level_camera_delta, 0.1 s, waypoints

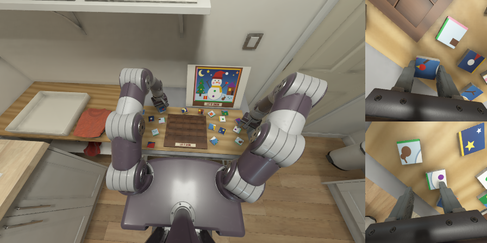R 398 704 367, 0 100 0, -80 0 60, 53. L -152 715 536, 0 100 1, -88 1 -47, 44. Base. Camera 771, 0 86 51, 100 0 0

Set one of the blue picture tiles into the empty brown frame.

R492494505500500500500 L584478452500523500492 B500500500
